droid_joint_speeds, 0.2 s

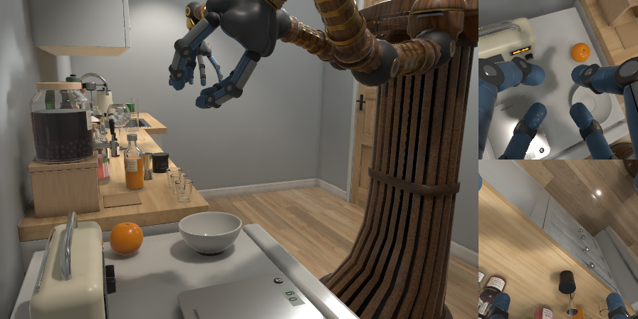R joints -28 102 80 92 78 100 24, 693 -425 1231, 0 0 -100, 0 100 0, 195, tips 0 -110 179, 109 0 179, 0 109 179, -109 0 179. L joints 28 78 12 42 26 -101 93, 939 569 1242, 54 -39 -75, 26 -77 58, 48, tips 0 34 179, 33 0 179, 0 -34 179, -33 0 179. Torso joints 364. Camera 1097 1228 1261, -33 -92 -22, -94 34 0

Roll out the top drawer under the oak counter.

[0.01, 0.00, 0.00, 0.00, 0.00, 0.00, 0.00, 0.00, 0.000, 0.000, 0.000, 0.000, 0.000, 0.000, 0.000, 0.000, 0.000, 0.000, 0.000, 0.000, -0.13, -0.03, -0.12, 0.23, -0.16, -0.01, 0.17, 0.76, 0.000, 0.000, 0.000, 0.000, 0.000, 0.000, 0.000, 0.000, 0.000, 0.000, 0.000, 0.000, 0.000]
